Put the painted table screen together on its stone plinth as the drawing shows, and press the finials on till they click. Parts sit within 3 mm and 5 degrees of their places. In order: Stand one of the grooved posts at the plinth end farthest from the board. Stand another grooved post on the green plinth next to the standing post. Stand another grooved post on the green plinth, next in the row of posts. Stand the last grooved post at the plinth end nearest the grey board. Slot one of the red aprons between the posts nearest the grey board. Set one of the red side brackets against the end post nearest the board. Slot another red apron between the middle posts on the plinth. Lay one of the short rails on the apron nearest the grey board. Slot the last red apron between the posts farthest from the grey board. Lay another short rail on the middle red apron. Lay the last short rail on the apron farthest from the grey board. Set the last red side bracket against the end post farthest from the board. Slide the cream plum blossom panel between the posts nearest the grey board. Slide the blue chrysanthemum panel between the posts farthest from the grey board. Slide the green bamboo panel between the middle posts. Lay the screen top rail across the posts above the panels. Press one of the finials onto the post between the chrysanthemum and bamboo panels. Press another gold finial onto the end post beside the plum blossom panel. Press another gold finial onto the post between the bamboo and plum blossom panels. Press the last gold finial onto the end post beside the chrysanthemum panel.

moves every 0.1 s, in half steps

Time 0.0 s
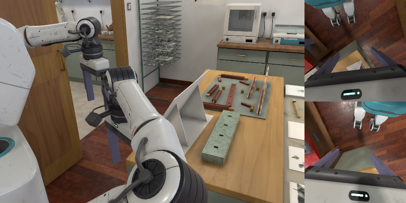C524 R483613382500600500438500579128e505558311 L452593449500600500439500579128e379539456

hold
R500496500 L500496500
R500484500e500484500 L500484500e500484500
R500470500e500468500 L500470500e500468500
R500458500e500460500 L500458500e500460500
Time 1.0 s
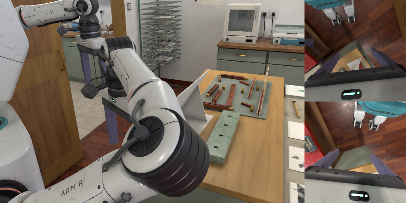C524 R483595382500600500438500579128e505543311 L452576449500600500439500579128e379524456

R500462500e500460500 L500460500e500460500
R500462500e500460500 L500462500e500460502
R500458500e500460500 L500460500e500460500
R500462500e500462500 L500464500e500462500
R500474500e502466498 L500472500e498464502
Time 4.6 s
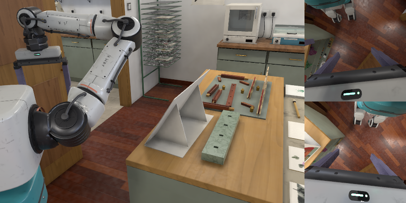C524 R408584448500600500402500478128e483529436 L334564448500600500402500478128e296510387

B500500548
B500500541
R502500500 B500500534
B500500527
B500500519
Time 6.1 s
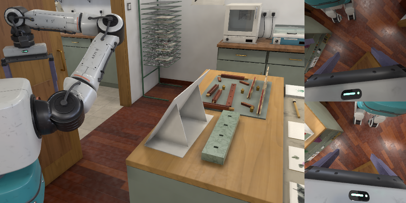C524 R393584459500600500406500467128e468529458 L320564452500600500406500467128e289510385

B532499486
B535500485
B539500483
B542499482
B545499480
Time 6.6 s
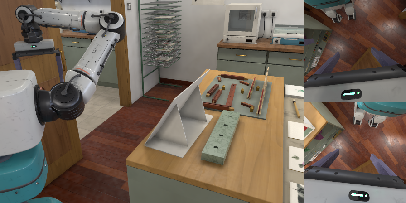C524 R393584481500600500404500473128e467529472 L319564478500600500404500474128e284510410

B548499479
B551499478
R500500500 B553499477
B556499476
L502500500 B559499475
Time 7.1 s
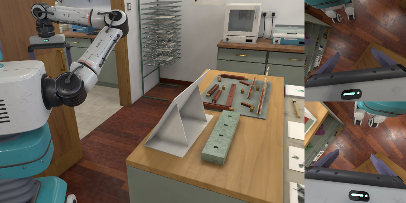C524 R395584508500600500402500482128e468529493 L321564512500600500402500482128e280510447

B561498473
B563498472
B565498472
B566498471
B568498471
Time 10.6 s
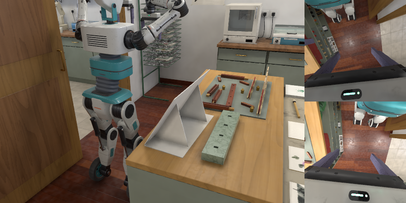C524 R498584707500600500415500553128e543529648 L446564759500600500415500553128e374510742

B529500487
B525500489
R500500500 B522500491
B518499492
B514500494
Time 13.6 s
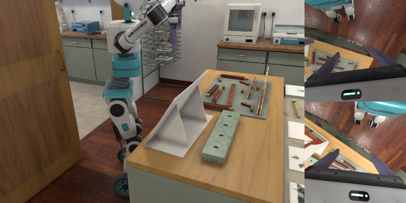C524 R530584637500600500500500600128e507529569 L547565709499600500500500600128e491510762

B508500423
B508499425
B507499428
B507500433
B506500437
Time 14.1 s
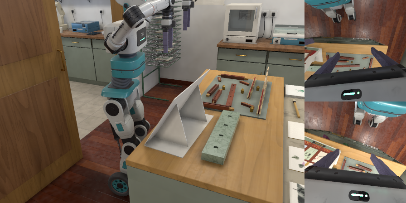C524 R522584616500600500525500597128e480529555 L557564681500600500525500597128e519510744

B506500442
B505500447
B505499453
R500500502 B504499459
B504500465
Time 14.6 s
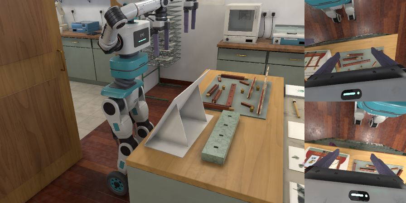C524 R512584600500600500545500589128e459529550 L559564657500600500545500589128e534510728

B503500471
L502500502 B502500478
B501500486
R502500502 L500498502 B501500493
R502500502
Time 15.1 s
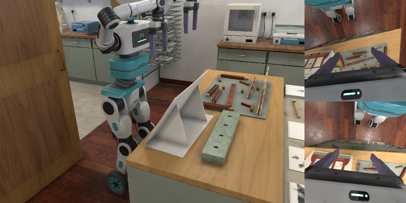C524 R509584597500600500550500586128e451529549 L559564650500600500550500586128e539510721

hold
hold
hold
B501500497
B505500487
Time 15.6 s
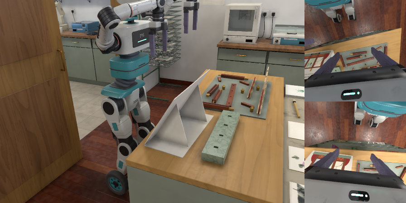C524 R508584596500600500551500586128e451529549 L559564649500600500551500586128e539510721

B511500472
B517499458
R500502496 B521499447
L500500496 B524499438
L498500498 B527499432
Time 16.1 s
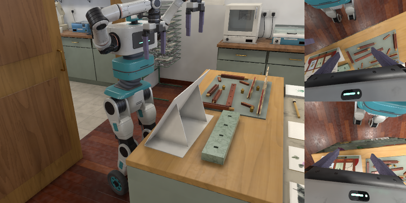C524 R502584580500600500566500575128e438529546 L562564623500600500566500575128e555510700

B528498429
B528498429
B526498432
B524498438
B521499447
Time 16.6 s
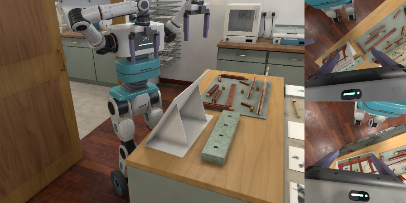C524 R489584561500600500583500555128e418529544 L558564586500600500583500555128e570510662

B516499458
B511500471
B505500486
R502498502 L502498504
hold
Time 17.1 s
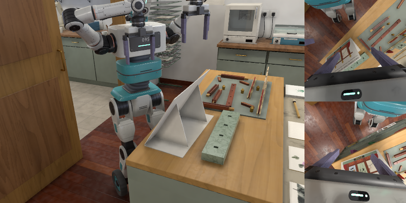C524 R484584557500600500587500549128e411529545 L555564577500600500587500549128e574510648

hold
hold
L502496500500500500460
L514472505496498498460
L529456511490494495460
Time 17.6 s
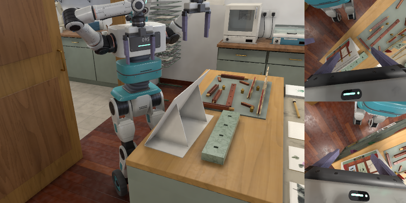C524 R484584556500600500587500549128e411529545 L557560578501600498586500550128e574510650

L554490520485486490500e533512548
L578536526479480486500e564538567
L588562527476480483460e577560570
L584568525476480481460e574570566
L576574520476478479475e563572555
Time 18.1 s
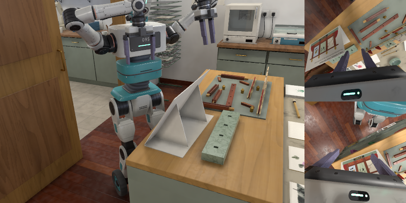C524 R485584557500600500587500549128e411529545 L576570584515597481577500564050e589521666

L569582515478478478500e548564547
L558590506482480480500e531550533
L542598498484482482500e527548513
L523602490486484482500e525544490
L512602483488486483500
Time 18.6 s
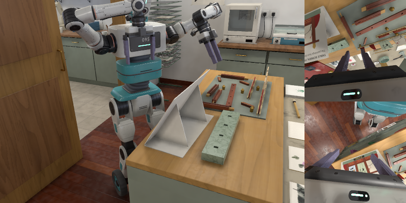C524 R484584557500600500587500549128e411529545 L590596585537587469564500577046e599536672

L506602479488486483500
L502602478488486483500e511524433
L500602478488486483500e510536417
L498600476488486483500e502542402
L496598476488486483500e496562395
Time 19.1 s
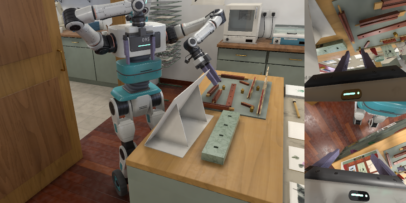C524 R485584557500600500587500549128e411529545 L590625579556576466553499585046e601545651

L494596477488486483500e490572397
L494580479489488485500
L495560485491490487500
L497538492495494491500
L498520496
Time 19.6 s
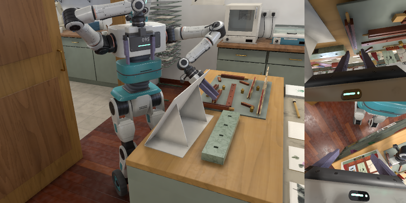C524 R484584557500600500587500549128e411529545 L589644574569565467544500590046e597560629

L500510498498500500500
L500506498
L500502498500500500500
hold
hold
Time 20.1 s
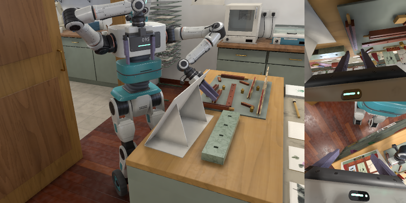C524 R484584557500600500587500549128e411529545 L589646574569564467543500590046e596561628

L500524500
L500548498500498500500
L500554500
L500546500500500500460
L500530500500502500460
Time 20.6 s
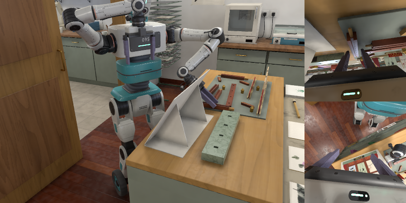C524 R484584557500600500587500549128e411529545 L589657574569564467543500590046e595568625

L500514500500500500460
hold
L500500500500500500462
hold
hold
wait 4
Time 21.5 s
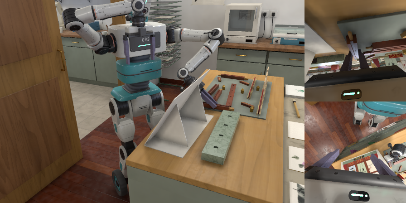C524 R484584557500600500587500549128e411529545 L589658574569564467543500590023e595569625

L500462500
L500422500
L500400502502498502500
L500394502502496502500
L500392500502494502500
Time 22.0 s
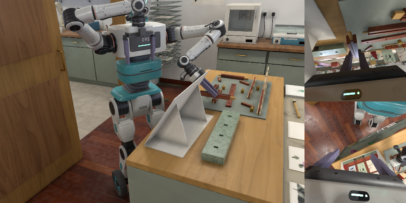C524 R484584557500600500587500549128e411529545 L589638574569565468542500591023e597557631

L502392500504492504500
L502394502503486508500
L502396504503482510500
L502406504505478515500e488452519
L500420504506472519500
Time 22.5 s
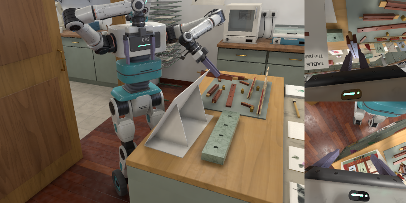C524 R484584557500600500587500549128e411529545 L589609575565573480529500596023e596542640

L497444506506470521500
L497466506504470522500e486476499
L500478502502470522500e486474501
L500484500502470522500e492486499
L502488498500472522500e498498498
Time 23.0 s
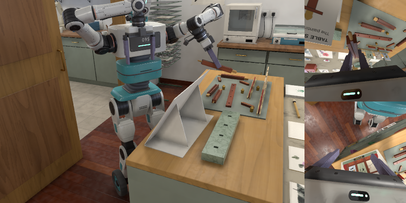C524 R484584557500600500587500549128e411529545 L589599576551586501500500600023e593536640

L504490496498472522500
L507490495496470522500
L509490491496470522500
L511492487494470521500
L512494485494470521500
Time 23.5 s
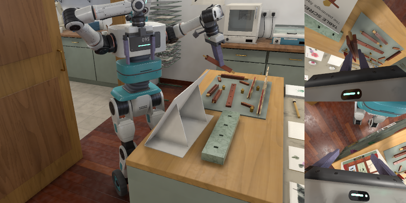C524 R484584557500600500587500549128e411529545 L590596574532594509475500597023e594537639

L514494483492470521500
L516492480490472519500
L518494478488472519500
L521496476488470519500
L523496472488470519500
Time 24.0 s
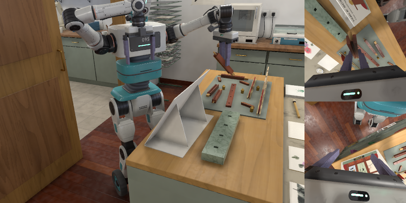C524 R484584557500600500587500549128e411529545 L595595568507600505446500584023e595541638

L523496470486470517500
L525496468484470517500
L529496467482470516500
L532498463482472514500
L534500461483472512500
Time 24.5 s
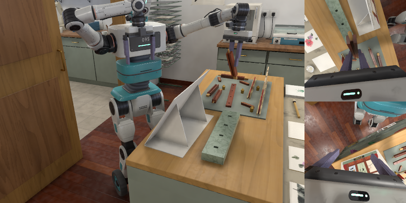C524 R484584557500600500587500549128e411529545 L603594559491599490424500565023e596545637

L536500459481470512500
L538498460479470512500
L540500458479470512500
L543502456479470510500
L545500454479470508500
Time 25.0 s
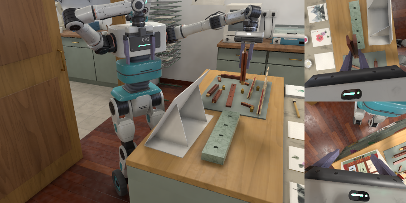C524 R484584557500600500587500549128e411529545 L614594547486594469409500541023e598549636

L547500452477470508500
L549502451477470506500
L553504451478470504500
L553510449476472504500
L553524451476472502500
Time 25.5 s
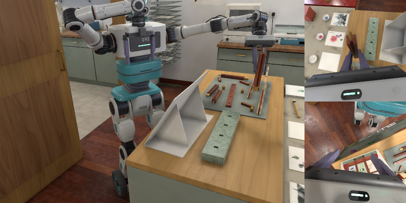C524 R484584557500600500587500549128e411529545 L628595533492584446401500514023e598554634

L546554458480474500500
L535580467484480500500
L520582482490490499500
L509568495496496500500
L500536500
